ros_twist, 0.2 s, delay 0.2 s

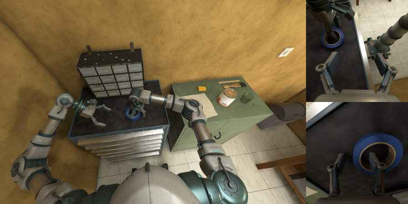R 502 33 252, 0 0 -100, 41 91 0, 60. L 425 215 385, -15 -69 -71, -98 21 0, 88. Base. Head -8 54. Camera 68 -6 991, 58 -8 -81, -14 -99 0

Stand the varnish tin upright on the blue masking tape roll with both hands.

right_twist: {linear: {x: -0.037, y: -0.155, z: 0.096}, angular: {x: 0.29, y: 0.28, z: -0.54}}
right_gripper: {position: 0.060}
left_twist: {linear: {x: -0.001, y: 0.002, z: 0.000}, angular: {x: 0.00, y: 0.00, z: 0.00}}
left_gripper: {position: 0.088}
cmd_vel: {linear: {x: 0.000, y: 0.000}, angular: {z: 0.00}}
head: {pan: 0.00, tilt: 0.00}
